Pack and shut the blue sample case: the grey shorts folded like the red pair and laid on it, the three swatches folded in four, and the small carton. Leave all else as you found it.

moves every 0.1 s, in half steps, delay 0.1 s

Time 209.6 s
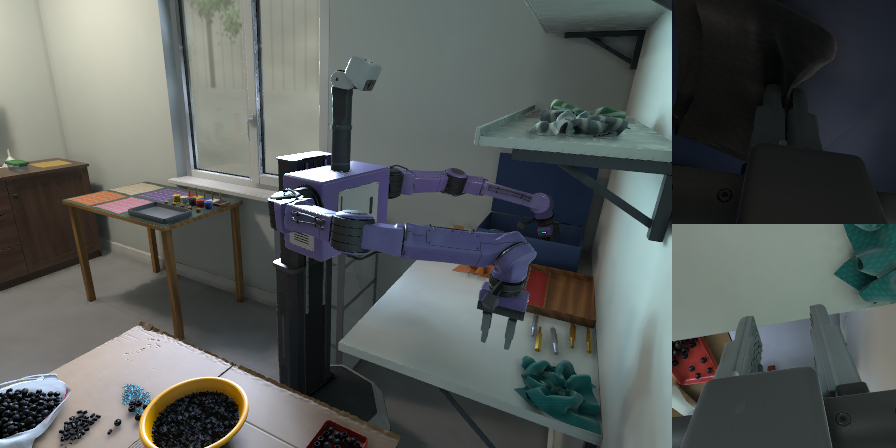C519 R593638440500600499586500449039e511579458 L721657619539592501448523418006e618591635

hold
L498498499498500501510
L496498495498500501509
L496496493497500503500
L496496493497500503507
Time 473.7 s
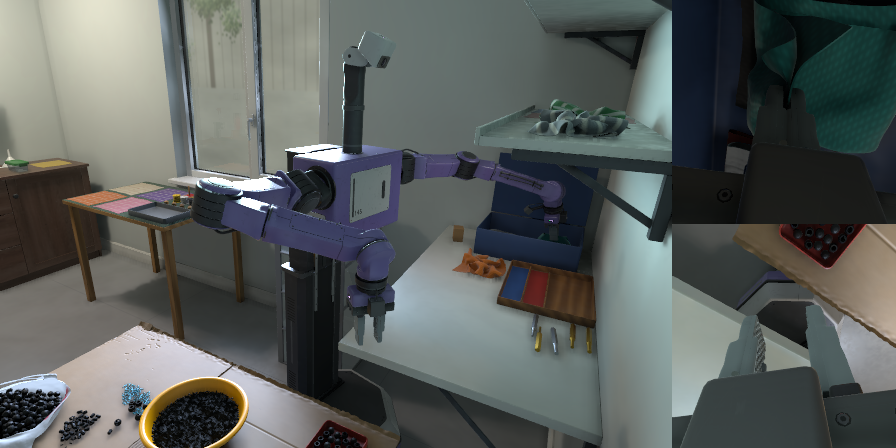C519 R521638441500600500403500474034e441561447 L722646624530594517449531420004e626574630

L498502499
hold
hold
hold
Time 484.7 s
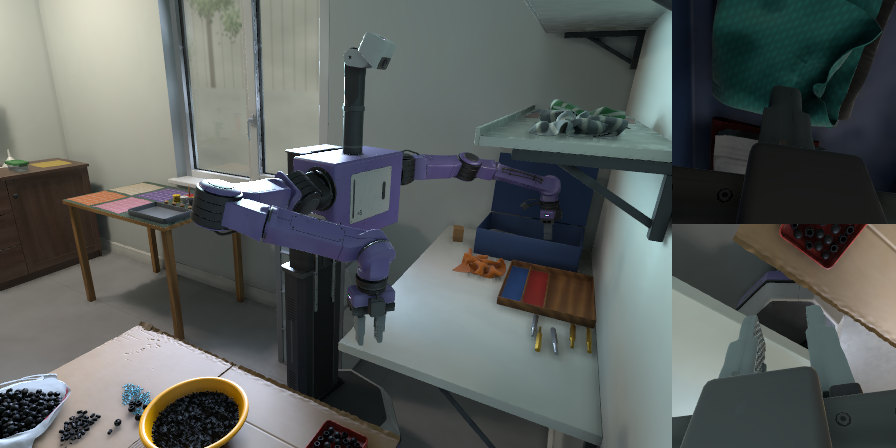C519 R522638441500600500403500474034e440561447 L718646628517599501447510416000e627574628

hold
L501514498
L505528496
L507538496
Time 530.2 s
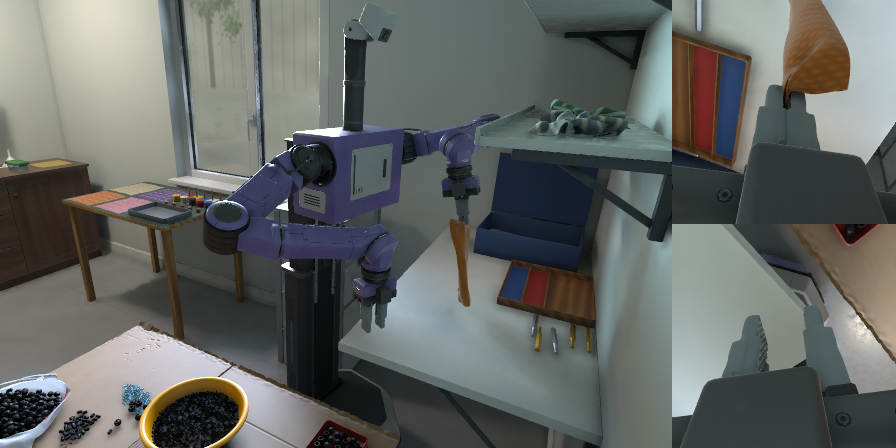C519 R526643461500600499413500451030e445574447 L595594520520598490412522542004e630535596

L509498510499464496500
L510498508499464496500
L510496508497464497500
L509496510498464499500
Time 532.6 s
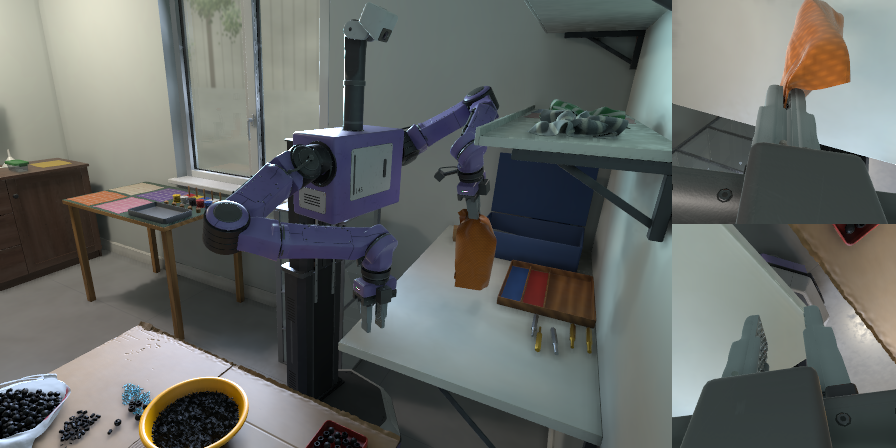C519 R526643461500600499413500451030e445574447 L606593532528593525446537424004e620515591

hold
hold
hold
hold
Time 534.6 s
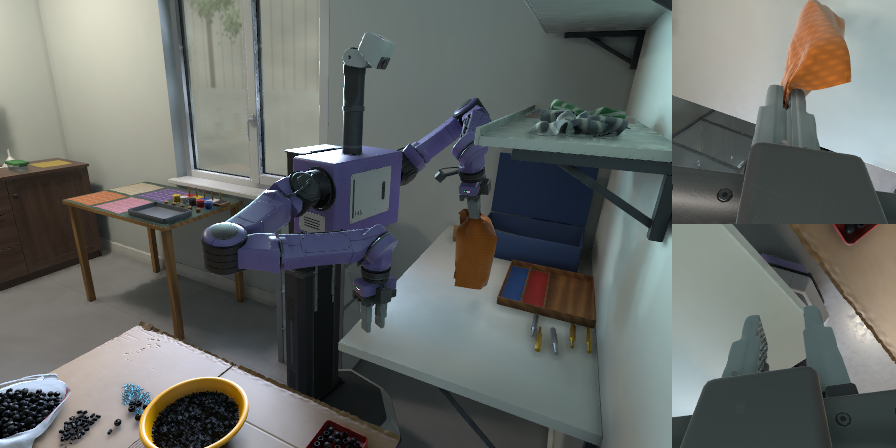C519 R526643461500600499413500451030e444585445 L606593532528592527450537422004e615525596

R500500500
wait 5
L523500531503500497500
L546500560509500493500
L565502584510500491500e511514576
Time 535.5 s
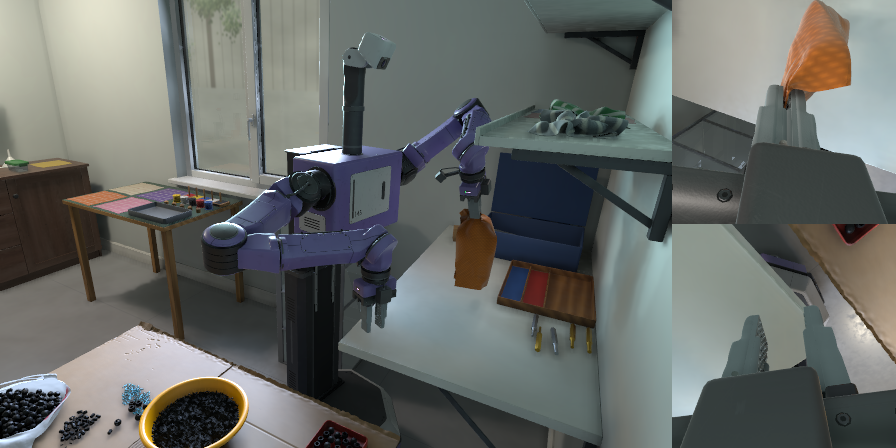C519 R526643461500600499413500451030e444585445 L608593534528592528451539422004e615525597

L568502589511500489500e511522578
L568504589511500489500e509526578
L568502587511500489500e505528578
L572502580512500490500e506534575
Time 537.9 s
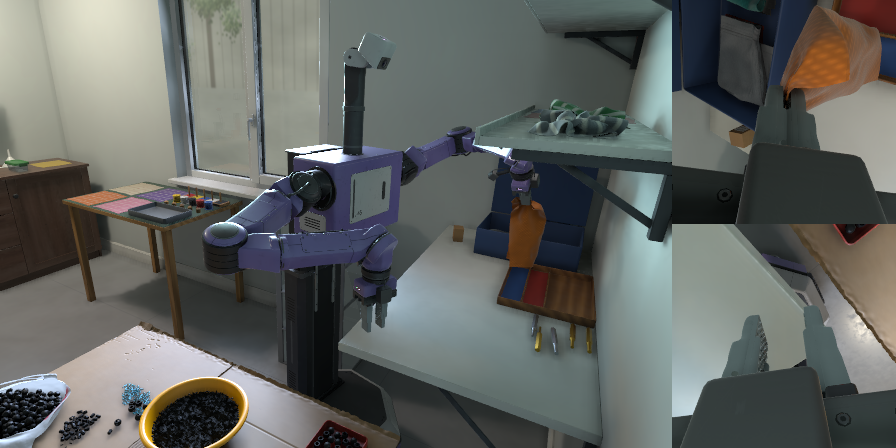C519 R526643461500600499413500451030e444585445 L667594577543580542457559432004e620550634

L586500510
L579500509
L579500509499502496500
L577498508
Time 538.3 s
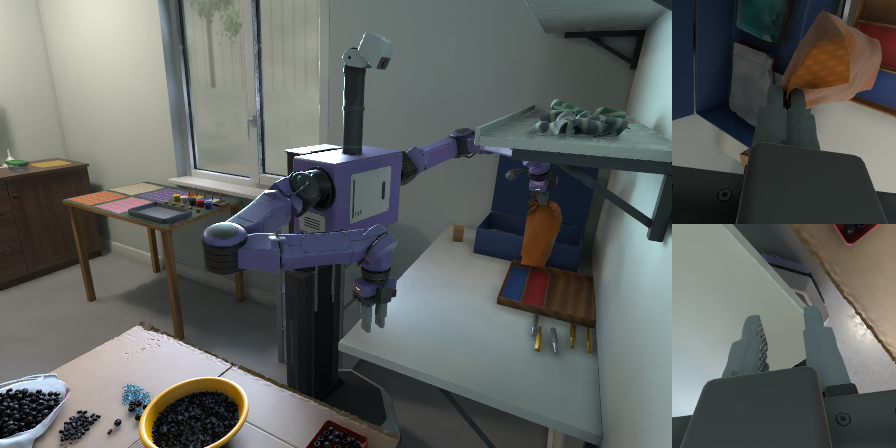C519 R526643461500600499413500451030e444585445 L680594578544579542457560432004e622552632

L575500508e512512482
L567500519e508514492
L559502532
L553502541
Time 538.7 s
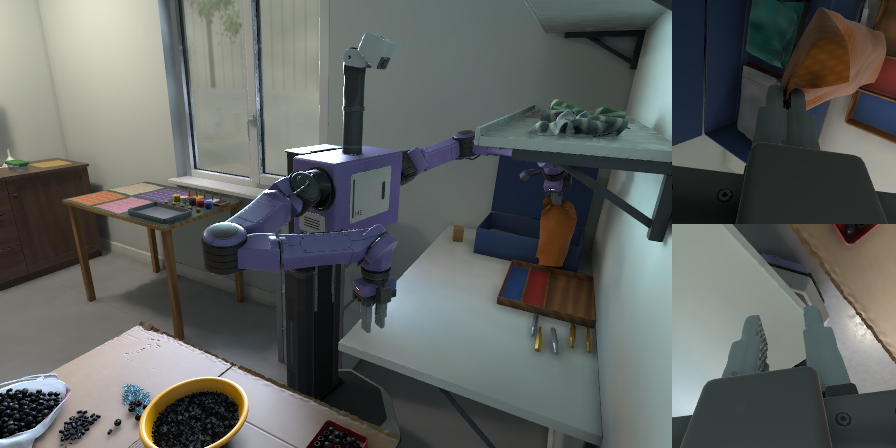C519 R526643461500600499413500451030e444585445 L695594581545579542458560432004e624553629

L547502543
L531500531
hold
L502500501499502498500
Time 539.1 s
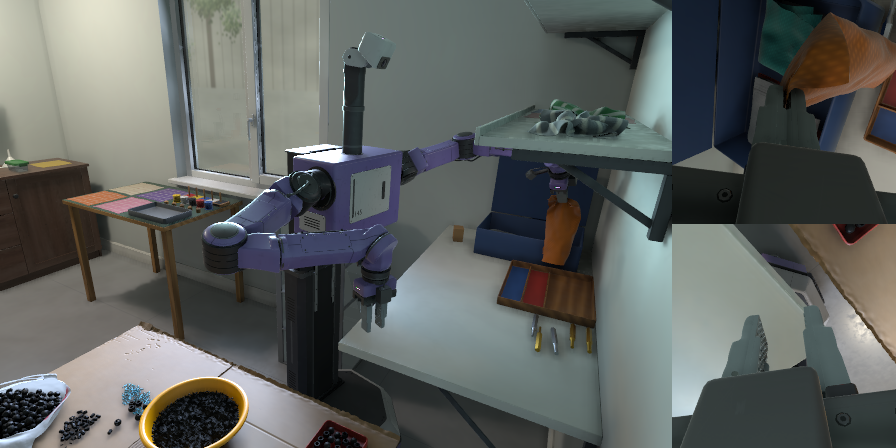C519 R526643461500600499413500451030e444585445 L702595588545579542458560432004e624555630

hold
hold
hold
hold
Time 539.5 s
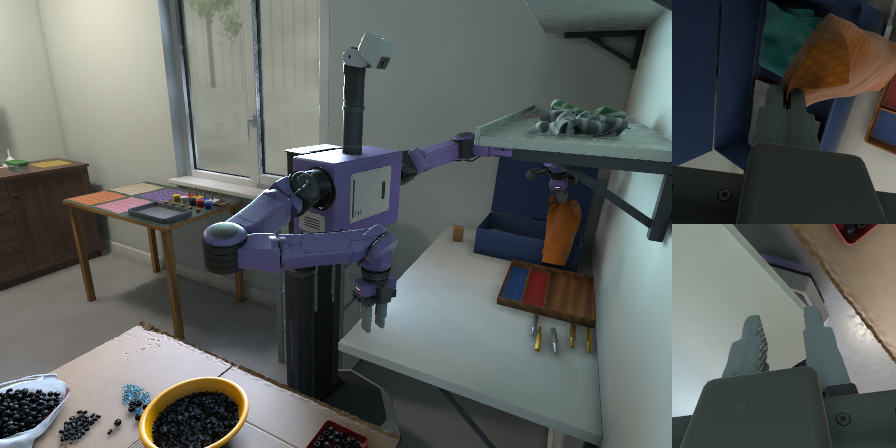C519 R526643461500600499413500451030e444585445 L702595588546579541458560433004e624555630

hold
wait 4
L512506522498500501500
L524514541
L535520559496500501500
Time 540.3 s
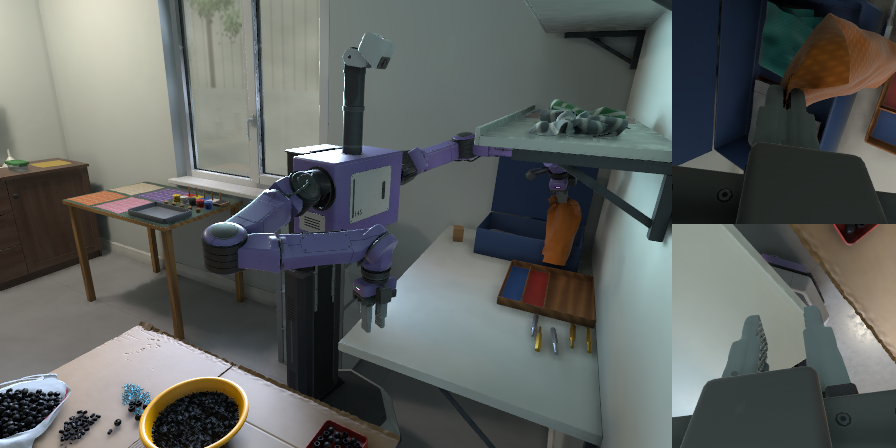C519 R526643461500600499413500451030e444585445 L702595588546579541457560432004e624556631

L536520563496502501500
L536520563496502501500
L534522561496502501500
L531528554496500499500
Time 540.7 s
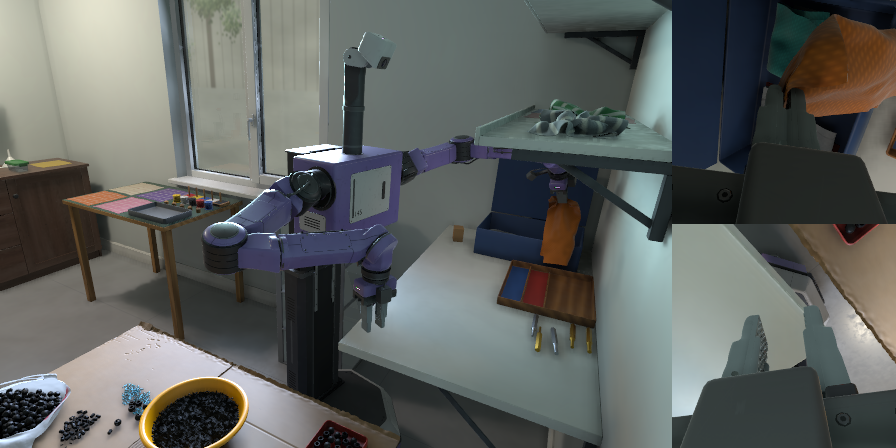C519 R526643461500600499413500451030e444585445 L708598599546580539456558431004e622559635

L528536550494500500500
L525542547
L525544545494502502500
L525542545494502502500
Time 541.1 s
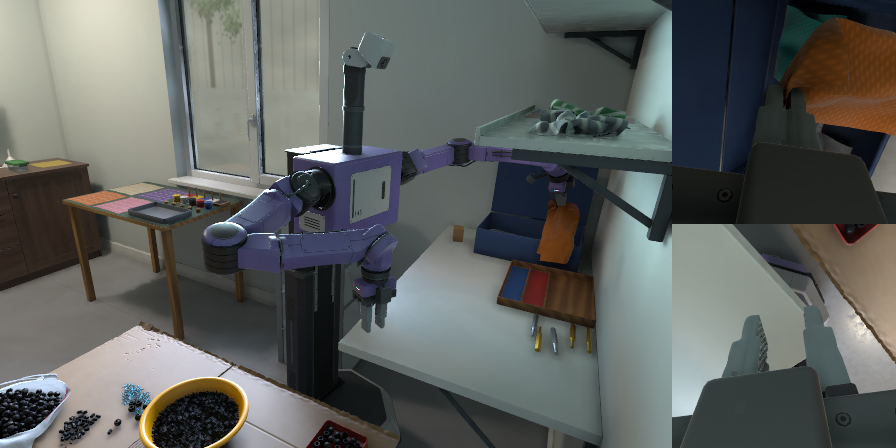C519 R526643461500600499413500451030e444585445 L714604609545581536456556430004e621562638

L524540543494502502500
L521536540494500502500
L519530532494500502500
L518524526495500504500
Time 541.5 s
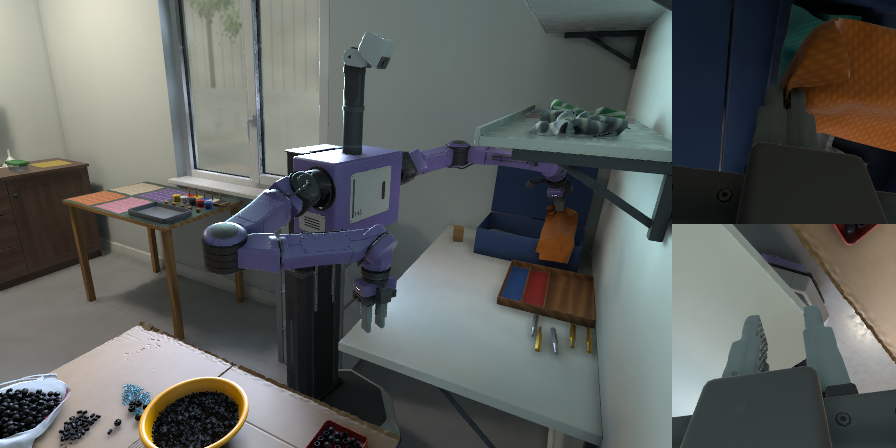C519 R526643461500600499413500451030e444585445 L718612616545583533455553428004e620564640

L515522523
L509514516498500501500
hold
L501500502
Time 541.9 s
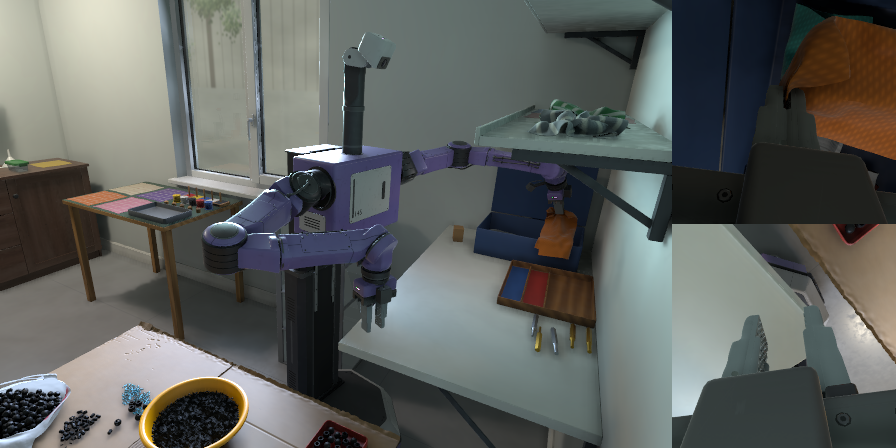C519 R526643461500600499413500451030e444585445 L721616621543585531454550427004e621565639

L500498500
hold
hold
hold
hold
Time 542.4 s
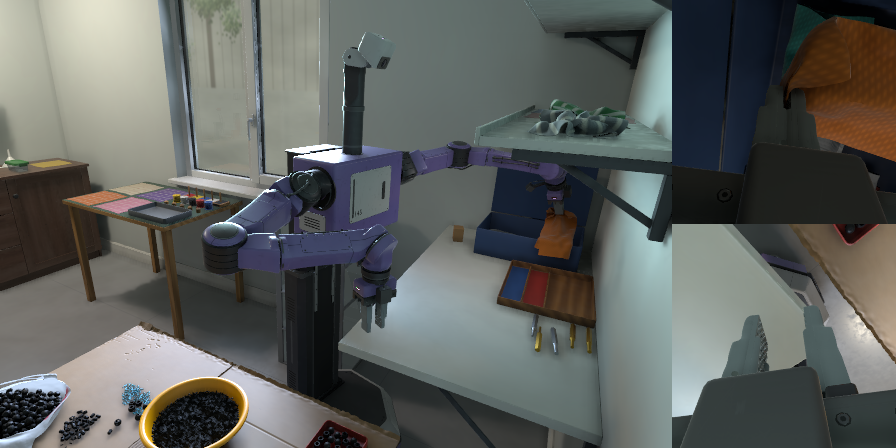C519 R526643461500600499413500451030e444585445 L721616621544585531454550427004e621565639

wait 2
L508506512498500501500
L515512525496500501500
L520518536
L523520537496502501500
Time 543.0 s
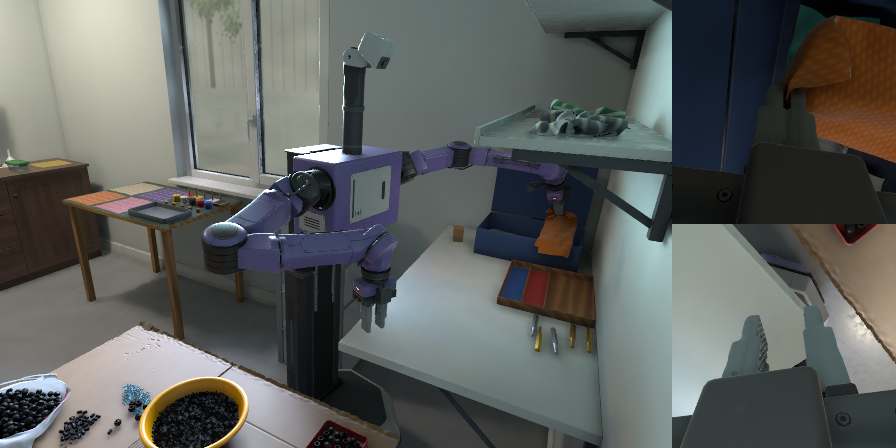C519 R526643461500600499413500451030e444585445 L722617624543585530454549426004e621565639

L523518537496502501500
L523516537496502501500
L519510532496500499500
L516504527496500499500
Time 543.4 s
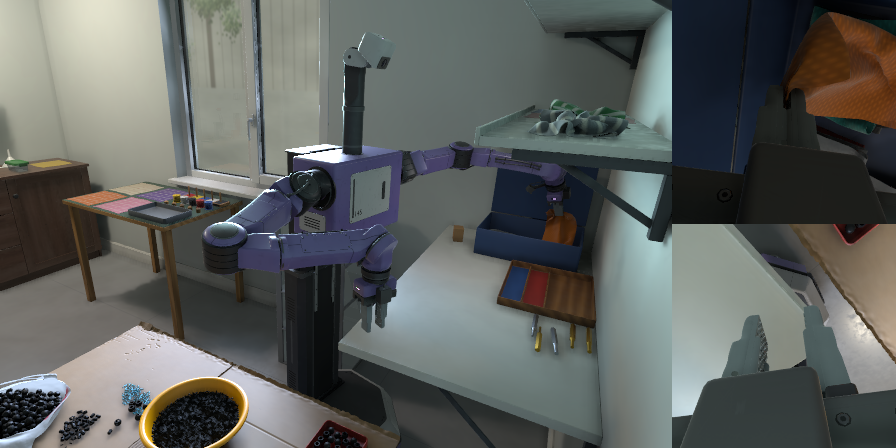C519 R526643461500600499413500451030e444585445 L726621630543586527453547425004e622565637

L513500523496500499500
L512496522496502499500
L512496522496502499500
L512496522496502501500
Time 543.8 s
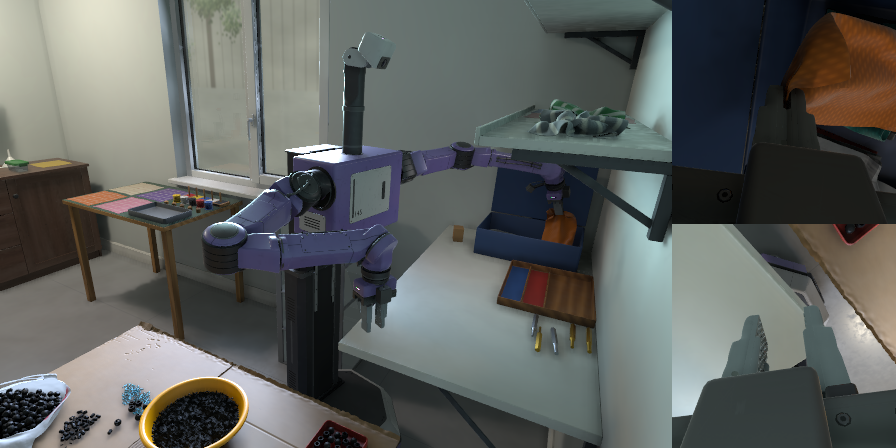C519 R526643461500600499413500451030e444585445 L729621635543587525453545424004e623565636

L512494520496500501500
L511492518494500502500
L511490516494500500500
L509490516494502500500
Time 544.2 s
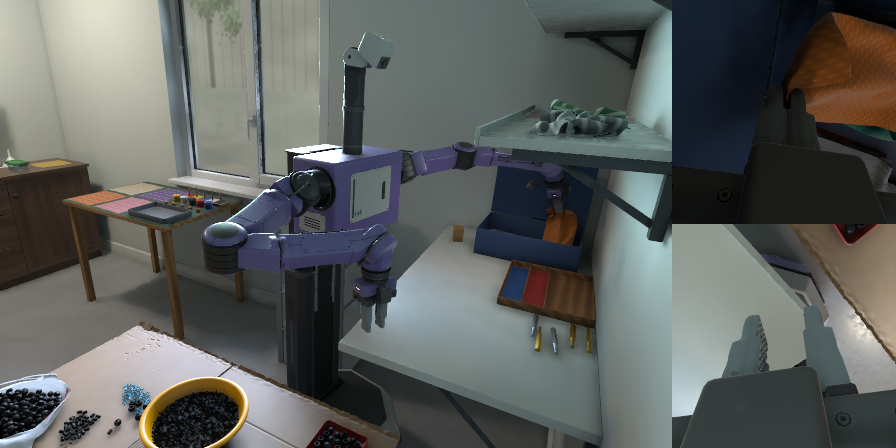C519 R526643461500600499413500451030e444585445 L730620638543588522452543423004e624565634

L507490511
hold
hold
hold
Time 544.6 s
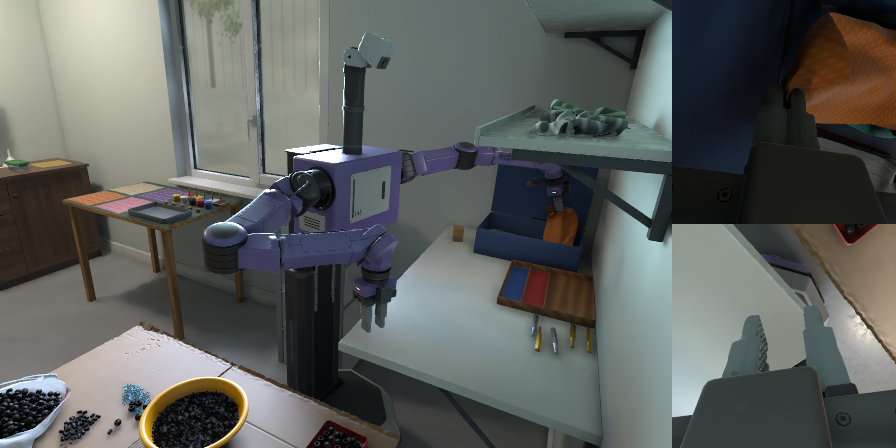C519 R526643461500600499413500451030e444585445 L732618640543588519451541423004e624565632

hold
L498500501
hold
hold
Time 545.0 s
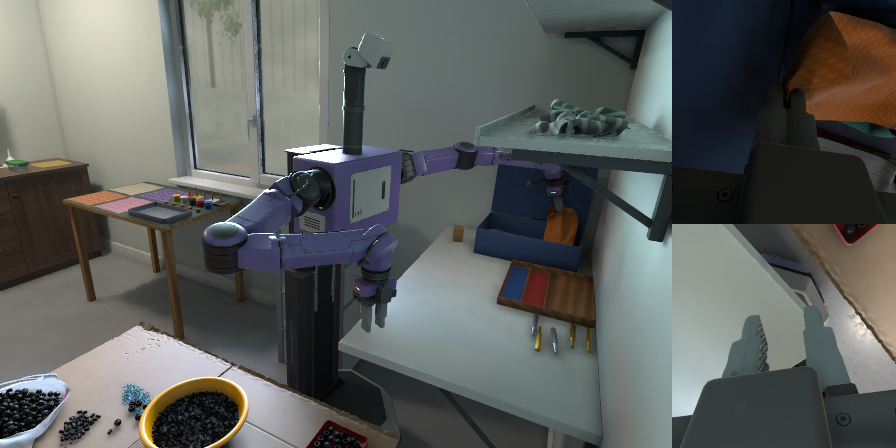C519 R526643461500600499413500451030e444585445 L732618640543588520451541423004e624565633

L500500500
hold
L500494500
L501488502
L499482504
L499482504
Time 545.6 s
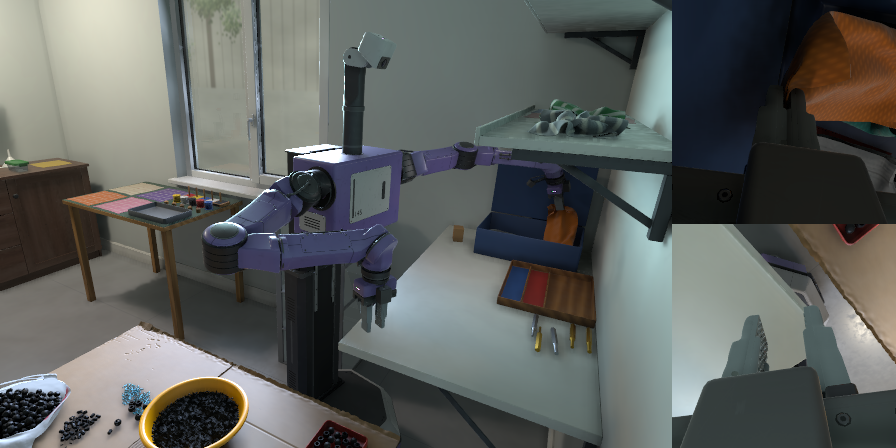C519 R526643461500600499413500451030e444585445 L732617640543588520451541423004e624565633

L499496502
L501514502502498501500
L501528502504498501500
L502530501e503514495
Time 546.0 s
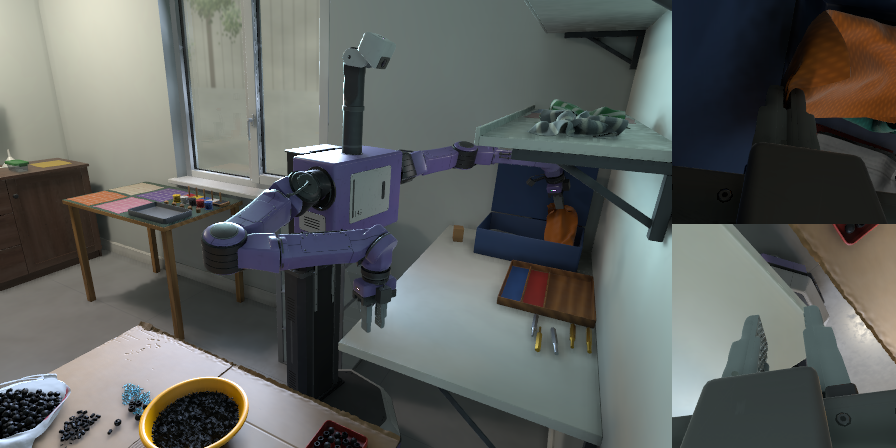C519 R526643461500600499413500451030e444585445 L732617641542588521452541423004e624565633

L502530499504500499500
L501530502504500499500
L500532500
L497536497502498501500
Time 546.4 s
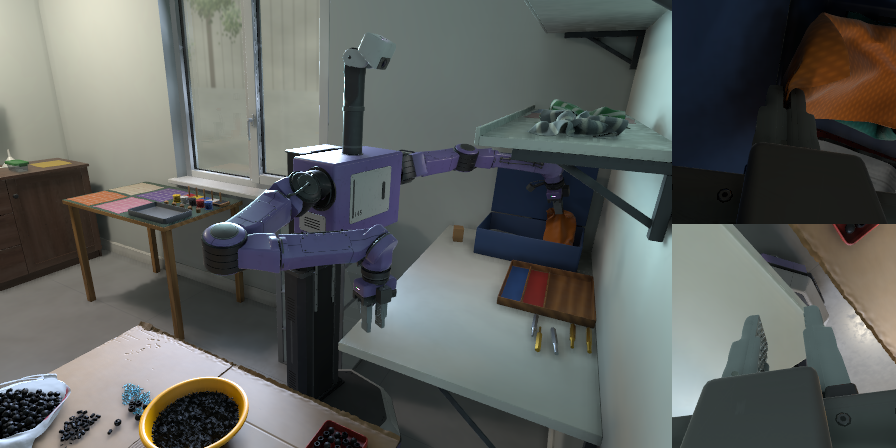C519 R526643461500600499413500451030e444585445 L732623641543587523452543424004e625567632

L496538495
L496538493
L493532489499500502500
L489526484
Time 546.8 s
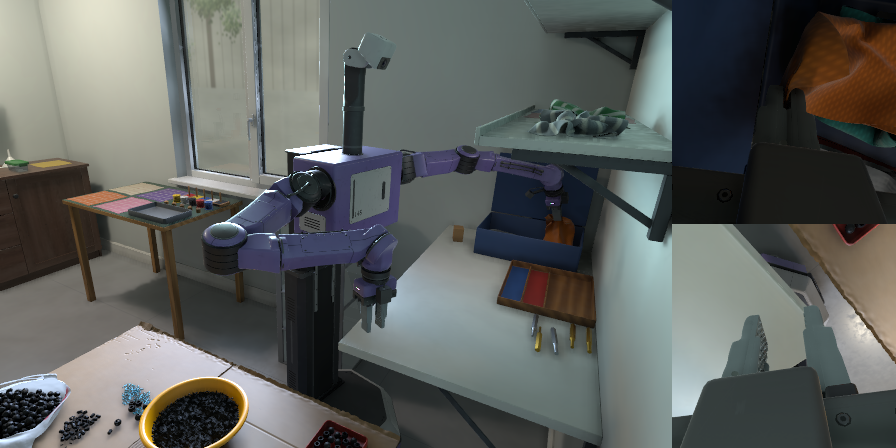C519 R526643461500600499413500451030e444585445 L731630640542588524453544424004e625568631

L488520478497500503500
L485518477495500504500
L484518471493500506500
L481522468494498508500
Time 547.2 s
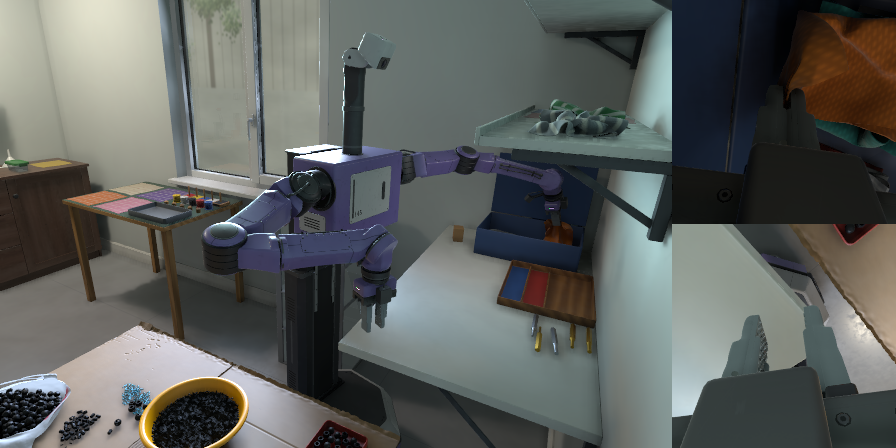C519 R526643461500600499413500451030e444585445 L729634636540589522452541423004e625569631

L480524464494498510500
L478526465493498512500
L478524467493498512500
L481526468492498510500
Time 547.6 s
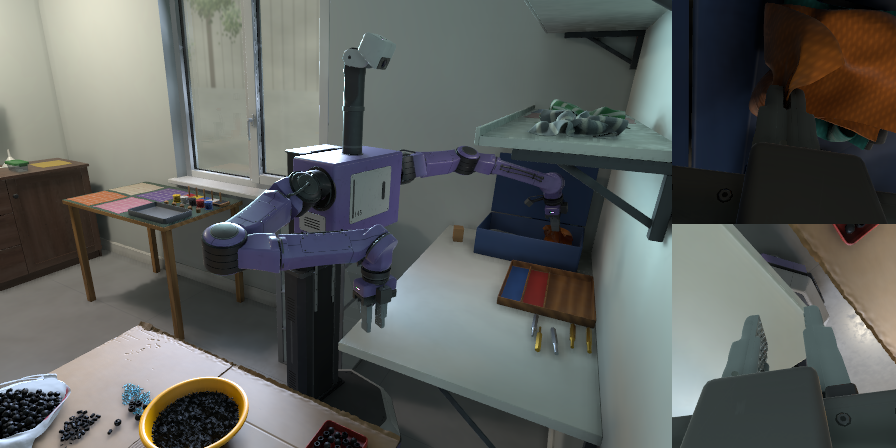C519 R526643461500600499413500451030e444585445 L726638630535592519450535421004e625569631

L481526470492498510500
L482526472492498510500
L488518480
hold
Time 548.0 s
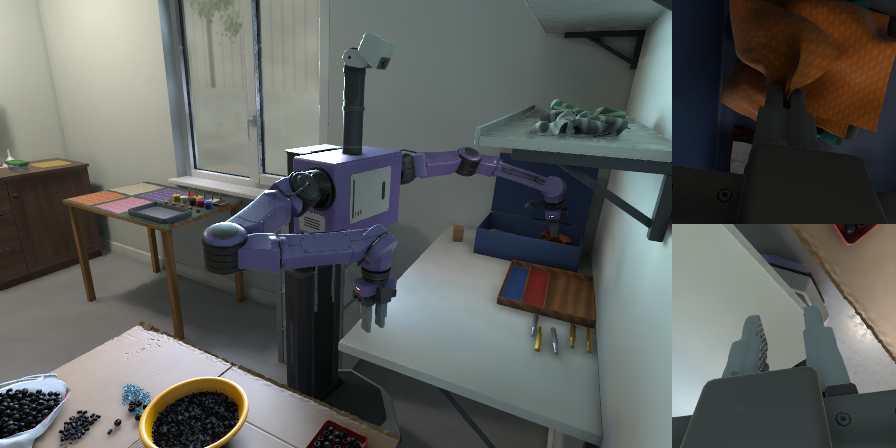C519 R526643461500600499413500451030e444585445 L723642625528595515449528419004e626570629

hold
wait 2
L501476504504500499500
L504456505507500496500
L505438509509500495500
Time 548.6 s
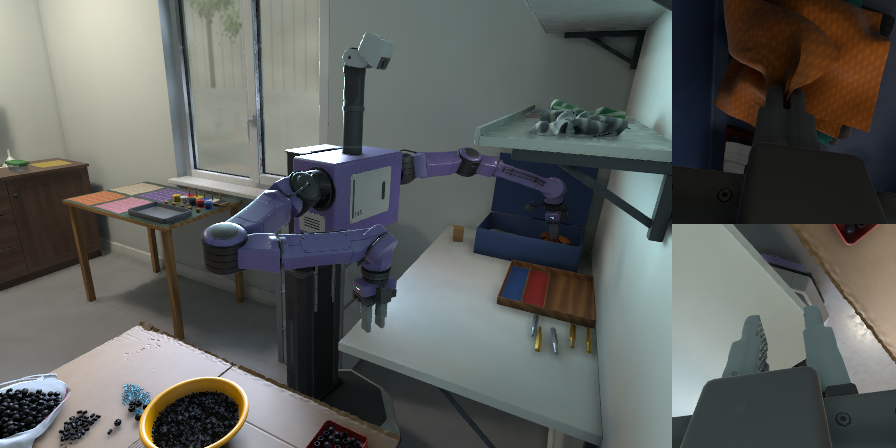C519 R526643461500600499413500451030e444585445 L722643624528595515449528419004e627570628

L504434507509500493500e493486519
L501428502511500493500e487484522
L496422495512500492500e486486525
L492416488514500492500
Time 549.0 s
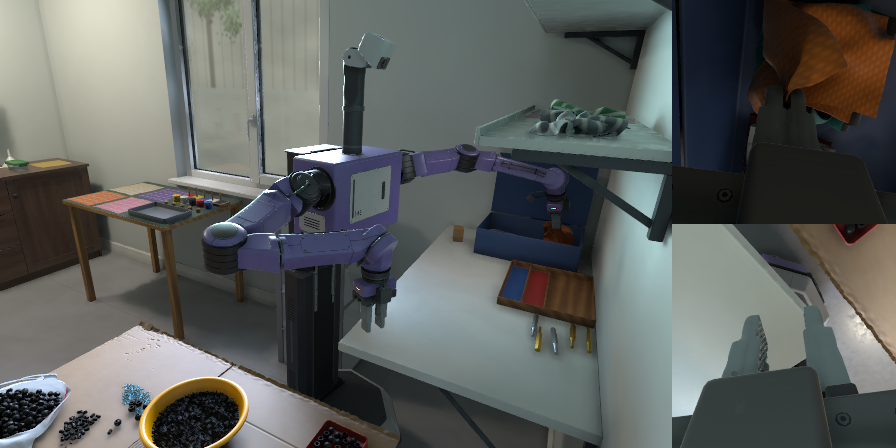C519 R526643461500600499413500451030e444585445 L723631626531593520450534420004e625567632

L488416487514500492500
L484424480514500490500
L481436476512500492500
L479446470511500493500
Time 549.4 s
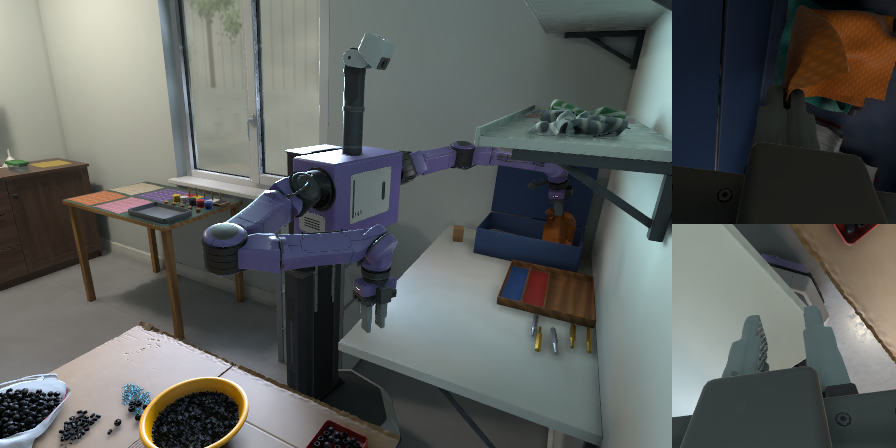C519 R526643461500600499413500451030e444585445 L721617623536589528452544424003e622564636

L479448470509500495500
L479448468509500495500
L479448468509500495500
L475454463511500495500
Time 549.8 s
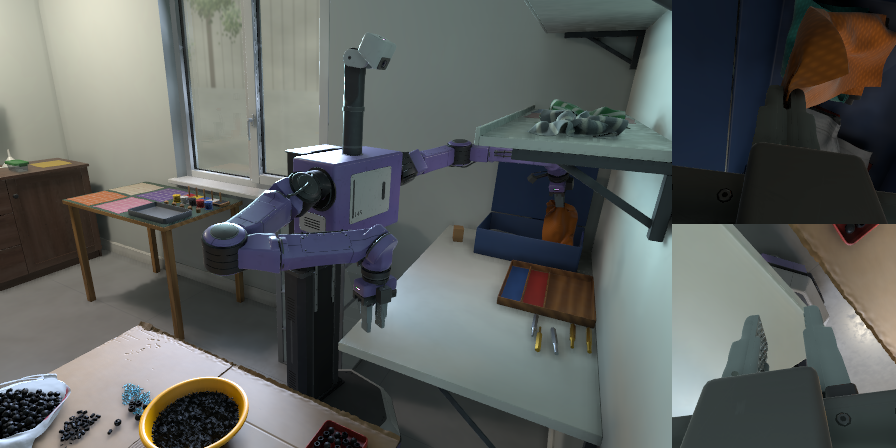C519 R526643461500600499413500451030e444585445 L718607618539586533454550427003e621562638

L470460460509498493500
L469464457509498493500
L467464457507500496500
L469464457507500496500
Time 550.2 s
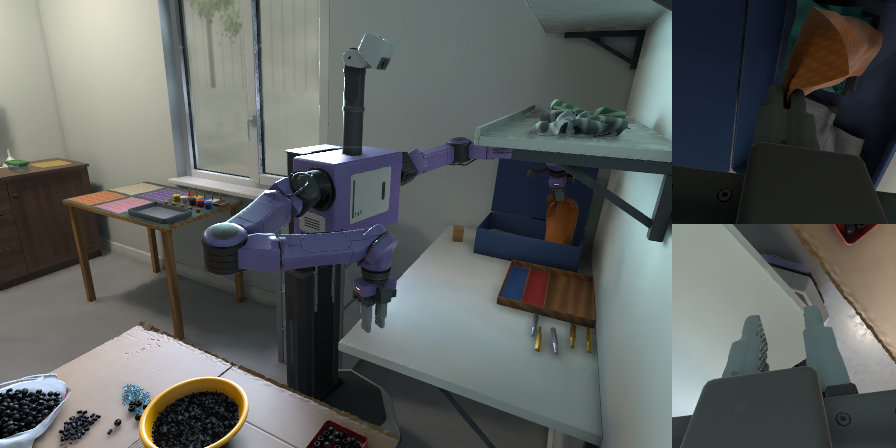C519 R526643461500600499413500451030e444585445 L713599611543582538456556429003e621561638

L470466459507500496500
L479478470505500496500
hold
hold
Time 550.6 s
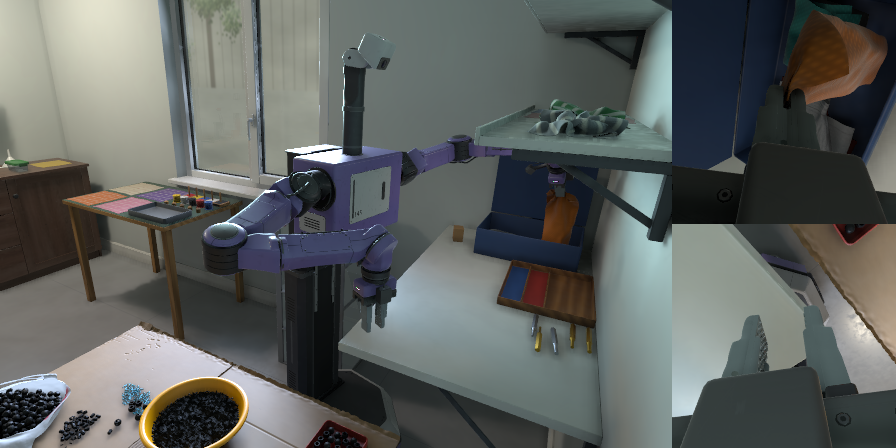C519 R526643461500600499413500451030e444585445 L708593604545579542458560432003e621558637

hold
hold
hold
hold
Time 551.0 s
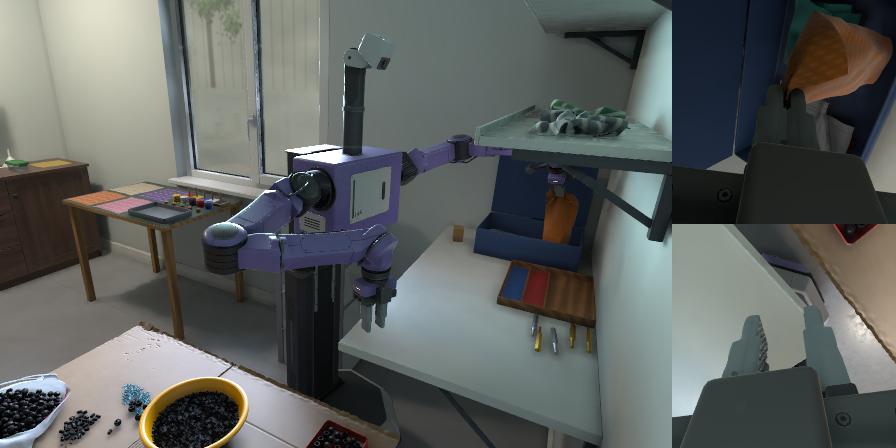C519 R526643461500600499413500451030e444585445 L708593604545579542458560432003e621558636

hold
hold
hold
hold
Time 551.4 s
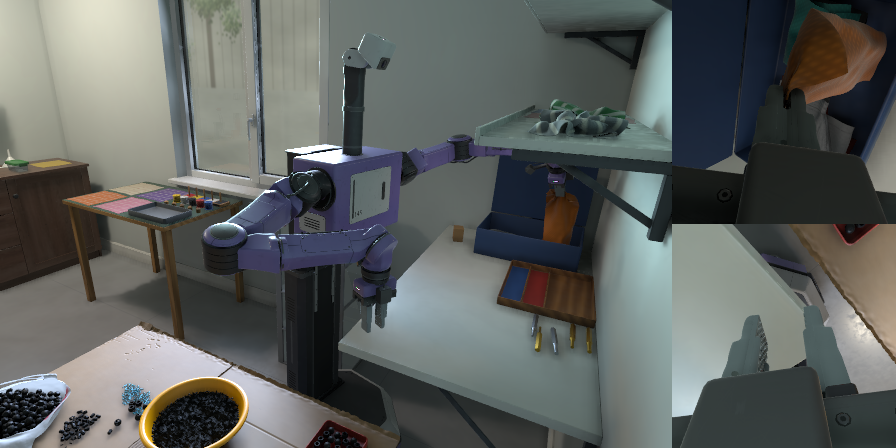C519 R526643461500600499413500451030e444585445 L708593604545579542458560432003e621558636

hold
hold
hold
hold
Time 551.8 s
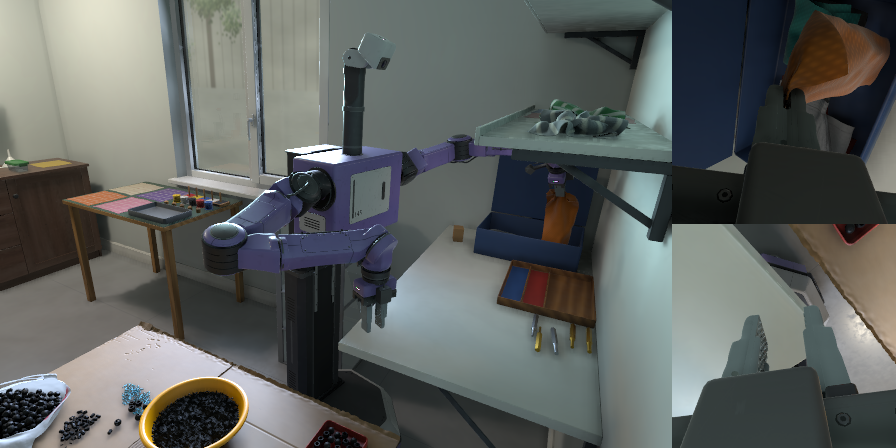C519 R526643461500600499413500451030e444585445 L708593604545579542458560432003e621558636

hold
hold
hold
hold
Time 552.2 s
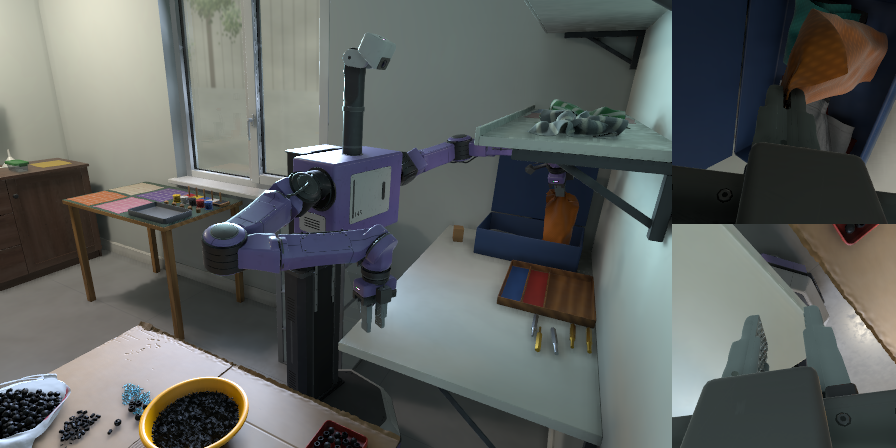C519 R526643461500600499413500451030e444585445 L708593604545579542458560432003e621558636

hold
hold
Le499490498
Le497476497
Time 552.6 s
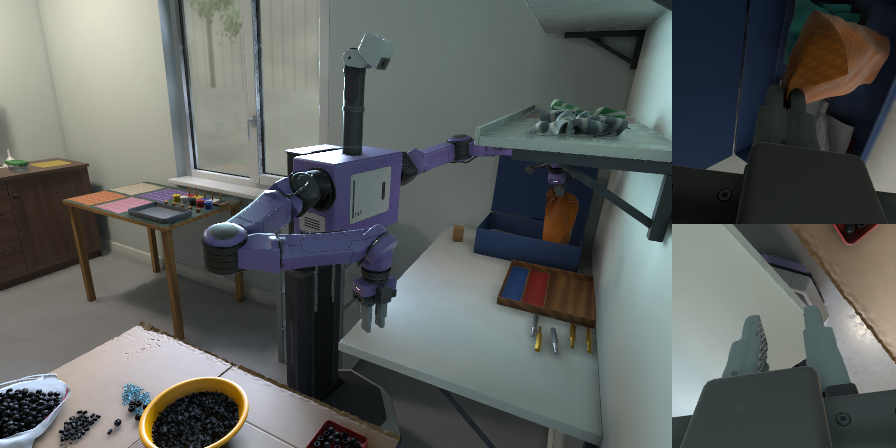C519 R526643461500600499413500451030e444585445 L708593604545579542458560432003e621558636

L499498498e494462493
Le492454492
Le489448489
Le486440485
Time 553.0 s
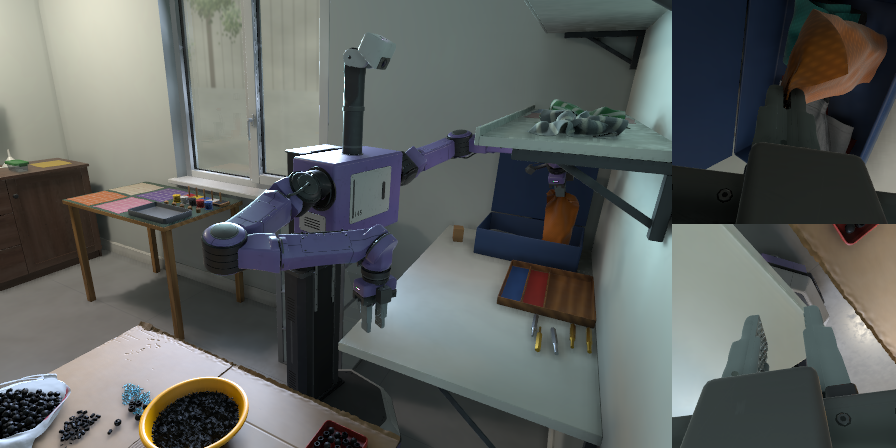C519 R526643461500600499413500451030e444585445 L708593603545579542457560432003e620553636

Le485436477
Le484432471
Le482430464
Le479428454
